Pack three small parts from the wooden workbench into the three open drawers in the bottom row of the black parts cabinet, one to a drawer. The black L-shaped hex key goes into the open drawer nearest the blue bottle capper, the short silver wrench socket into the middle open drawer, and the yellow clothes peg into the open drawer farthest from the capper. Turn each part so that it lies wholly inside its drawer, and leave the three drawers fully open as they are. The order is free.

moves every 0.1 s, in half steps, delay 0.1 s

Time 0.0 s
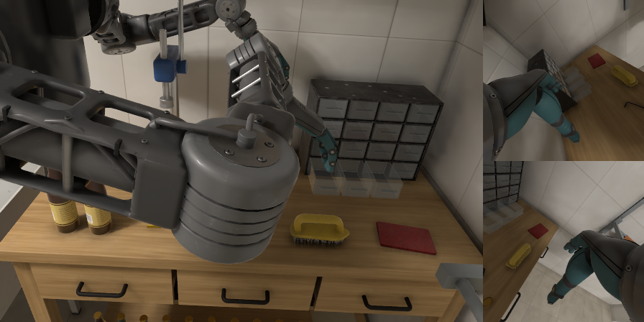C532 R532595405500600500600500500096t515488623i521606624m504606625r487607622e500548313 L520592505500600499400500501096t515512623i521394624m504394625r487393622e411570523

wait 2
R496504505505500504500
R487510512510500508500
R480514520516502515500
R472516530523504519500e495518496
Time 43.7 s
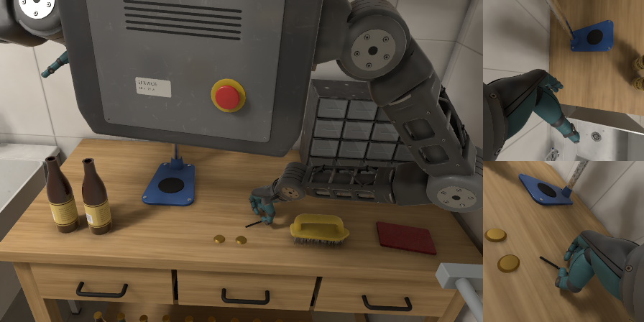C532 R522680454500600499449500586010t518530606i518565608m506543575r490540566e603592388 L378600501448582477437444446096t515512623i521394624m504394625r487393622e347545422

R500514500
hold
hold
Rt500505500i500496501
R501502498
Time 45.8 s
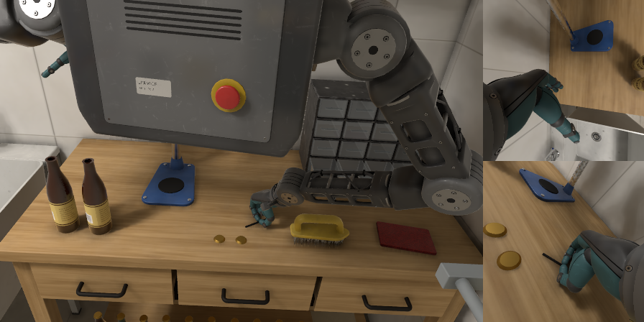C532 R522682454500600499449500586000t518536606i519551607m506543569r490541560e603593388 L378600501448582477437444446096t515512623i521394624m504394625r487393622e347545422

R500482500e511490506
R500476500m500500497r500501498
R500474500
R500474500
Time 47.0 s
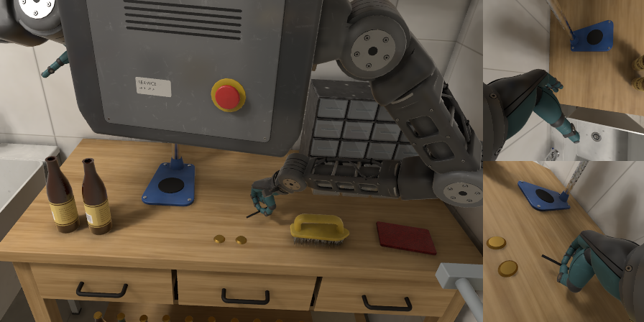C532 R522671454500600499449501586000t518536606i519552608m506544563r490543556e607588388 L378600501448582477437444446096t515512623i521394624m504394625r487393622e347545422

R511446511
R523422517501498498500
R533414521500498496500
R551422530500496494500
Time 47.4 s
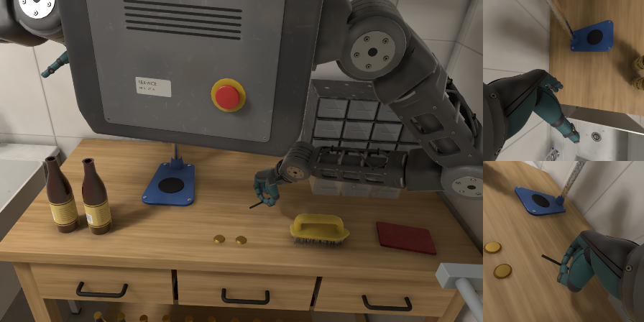C532 R526659456501600500448501586000t518536606i519552608m506544563r490543556e613581390 L378600501448582477437444446096t515512623i521394624m504394625r487393622e347545422

R571438540500496494500
R586464543498494493500
R594484546499494491500
R596496547501494492500
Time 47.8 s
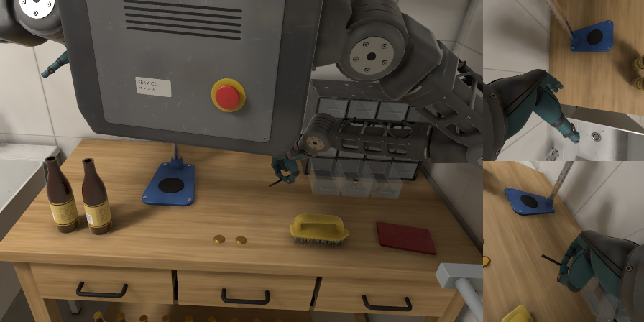C532 R542648464506600499445504583000t518536606i519552608m506544563r490543556e621568392 L378600501448582477437444446096t515512623i521394624m504394625r487393622e347545422

R596500545501494492500t501505498i501493495m500501500
R595504549499494491500
R589506553499496491500
R577512561500496494500
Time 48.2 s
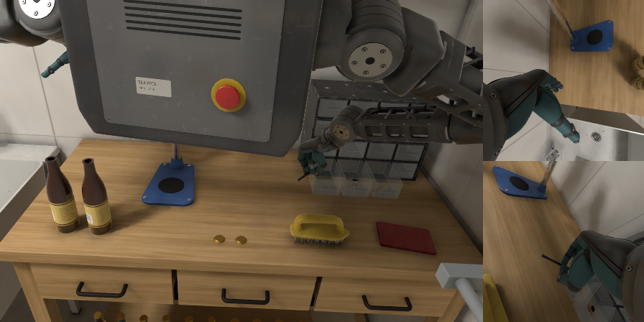C532 R562648475512599500442508581000t518536606i519551608m506545563r490543556e625560394 L378600501448582477437444446096t515512623i521394624m504394625r487393622e347545422

R566518568500496494500
R553524576e488518543
R540528575501498496500
R525524563
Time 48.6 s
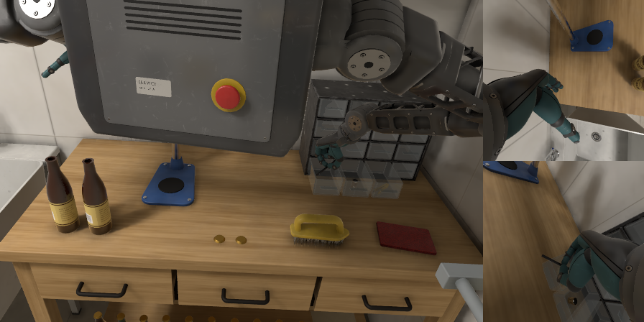C532 R576652489516599500440510580000t518536606i519551608m506545563r490543556e622563402 L378600501448582477437444446096t515512623i521394624m504394625r487393622e347545422

R513520545
R506512528
R503506514
R502502505
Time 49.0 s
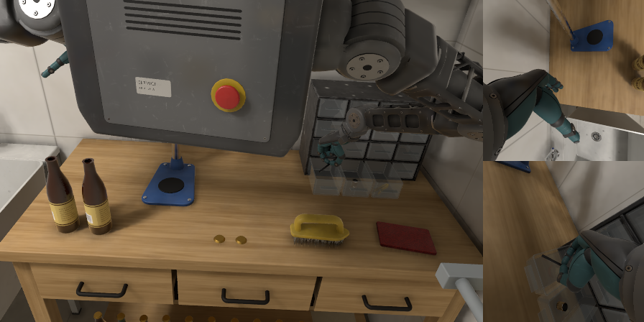C532 R578656498517599500440510579000t518536606i519551608m506545563r490543556e620567406 L378600501448582477437444446096t515512623i521394624m504394625r487393622e347545422

hold
hold
hold
R500512500499494504500
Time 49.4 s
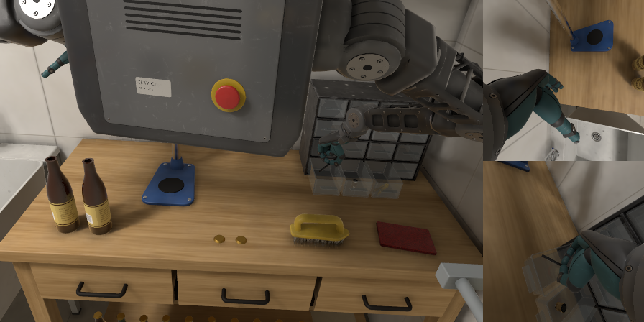C532 R579656499517599501440510579000t518536606i519551608m506545563r490543556e620567407 L378600501448582477437444446096t515512623i521394624m504394625r487393622e347545422

R499526502498490510500
R499534502499490513500
R500536500500492511500
R500536500
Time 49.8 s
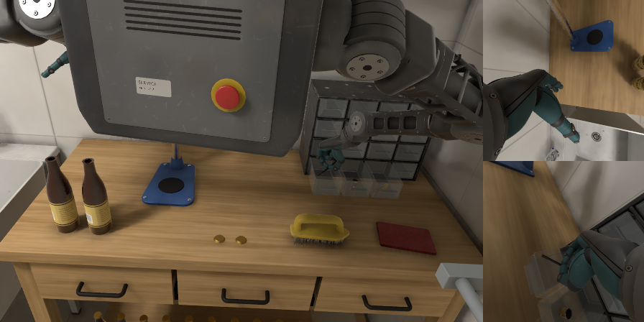C532 R578663499509600501434505575000t518536606i519551608m506545563r490543556e618569408 L378600501448582477437444446096t515512623i521394624m504394625r487393622e347545422

R499536502
R499538502500506500500
R501540503500512500500
R500538504500514500500
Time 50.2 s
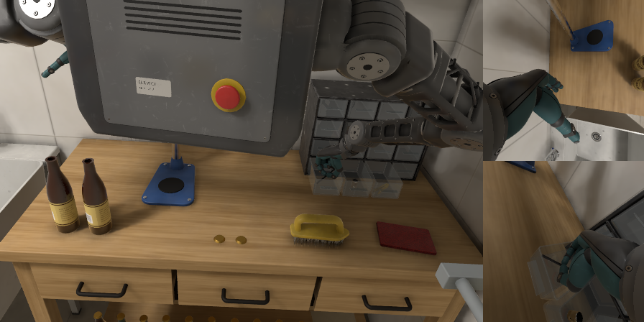C532 R578671499509600500437505577000t518536606i519551608m506545563r490543556e615573410 L378600501448582477437444446096t515512623i521394624m504394625r487393622e347545422

R500534506500512500500
R499530504501508498500
R500524500
R501514498
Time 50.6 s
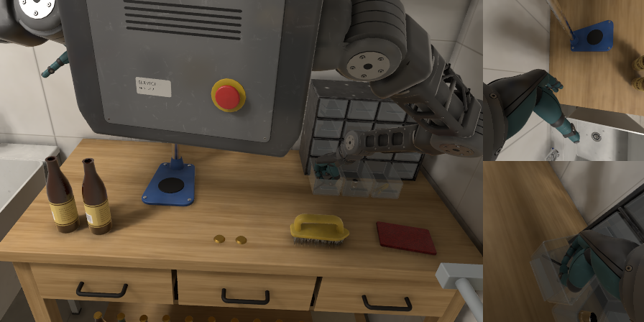C532 R578677500509600500442505581000t518536606i519551608m506545563r490543556e612577411 L378600501448582477437444446096t515512623i521394624m504394625r487393622e347545422

hold
hold
hold
Rt500502499i501496497
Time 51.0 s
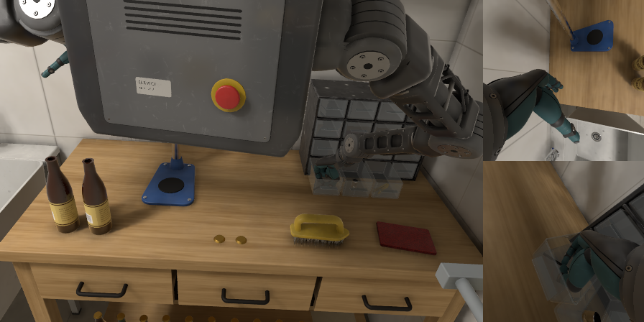C532 R578678500509600500442505581000t518536606i519551608m506545563r490543556e612577411 L378600501448582477437444446096t515512623i521394624m504394625r487393622e347545422

Rt501500500i500499500
Rt500498500i500502500
Rt500496500i499505500
Rt500493501i499510500m500500502r500499502
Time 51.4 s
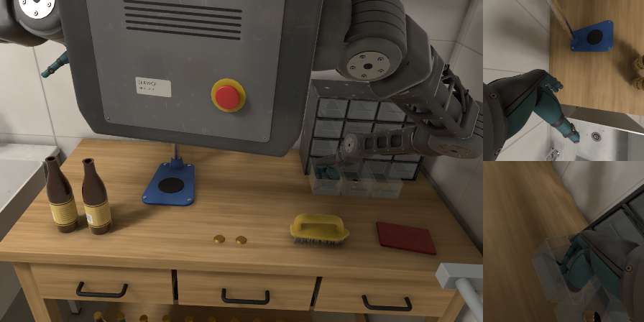C532 R578678500509600500442505581000t518534606i519553608m506545563r490543556e612577411 L378600501448582477437444446096t515512623i521394624m504394625r487393622e347545422

Rt500496500m500498506r500499505
Rt499500500m500500506r500498506
Rt500502500m500500506r500498506
Rm500500506r500499505
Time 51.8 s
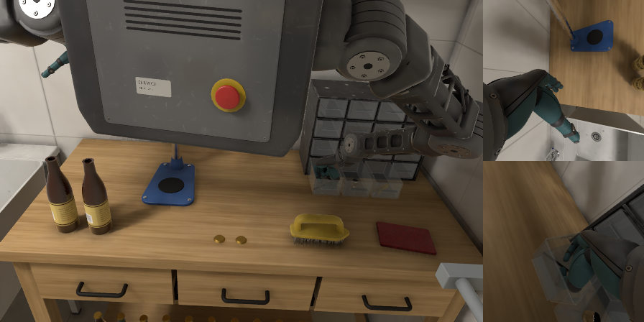C532 R578678500509600500442505581007t518532606i518562608m506545569r490540562e612577411 L378600501448582477437444446096t515512623i521394624m504394625r487393622e347545422

Rt500501500m500499504
Rm500499503
hold
hold
R499482502
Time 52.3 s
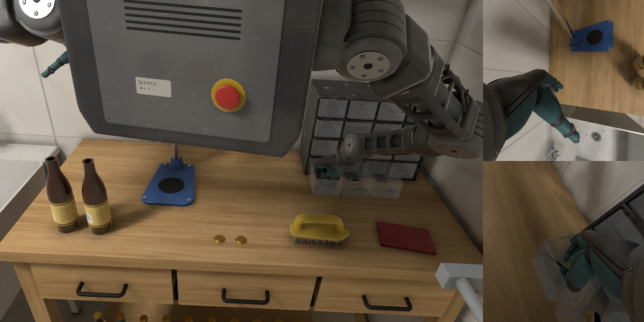C532 R578678500509600500442505581005t518532606i518562608m506543574r490540566e612577411 L378600501448582477437444446096t515512623i521394624m504394625r487393622e347545422

R500462500
R502444501
R501434496
R499426485
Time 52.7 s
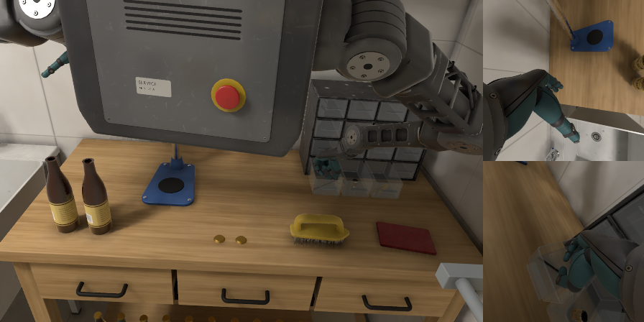C532 R578667500509600500442505581005t518532606i518562608m506543574r490540566e616572408 L378600501448582477437444446096t515512623i521394624m504394625r487393622e347545422

R499426468
R500440442
R499452423
R498454416
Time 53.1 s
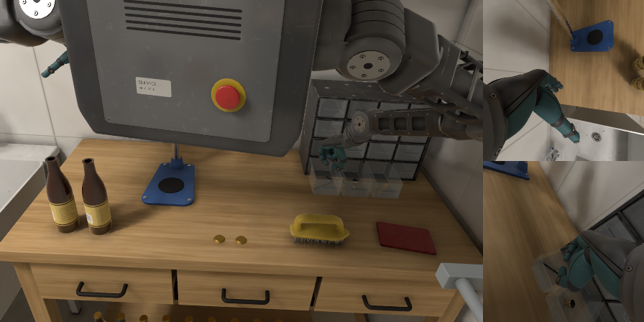C532 R578654489510600500442505581005t518532606i518562608m506543574r490540566e624562398 L378600501448582477437444446096t515512623i521394624m504394625r487393622e347545422

R496452415
R495452417
R496454421
R496462437
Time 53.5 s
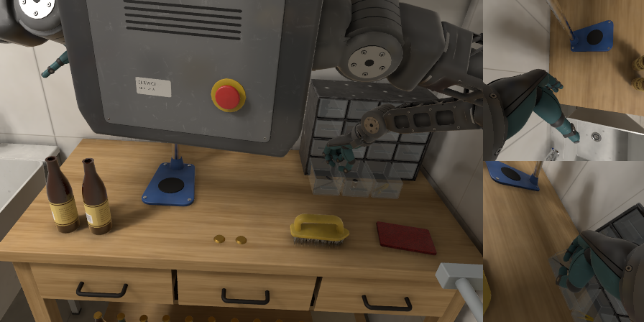C532 R577643471510600501442505581005t518532606i518562608m506543574r490540566e629546387 L378600501448582477437444446096t515512623i521394624m504394625r487393622e347545422

R496472454
R496484477
R498494493
R500500500
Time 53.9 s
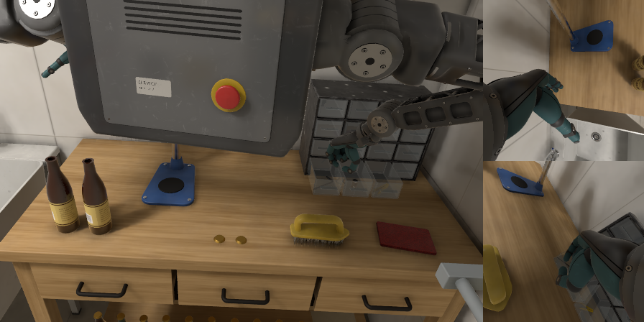C532 R577639465509600500442505581005t518532606i518562608m506543574r490540566e629540384 L378600501448582477437444446096t515512623i521394624m504394625r487393622e347545422

hold
hold
hold
hold
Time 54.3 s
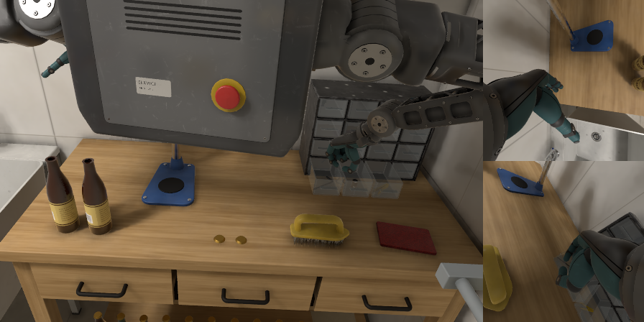C532 R577639465509600500442505581005t518532606i518562608m506543574r490540566e629540384 L378600501448582477437444446096t515512623i521394624m504394625r487393622e347545422

hold
hold
hold
hold
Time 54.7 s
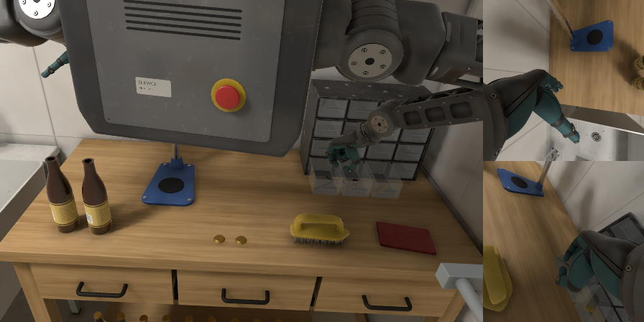C532 R577639465509600500442505581005t518532606i518562608m506543574r490540566e629540384 L378600501448582477437444446096t515512623i521394624m504394625r487393622e347545422

done
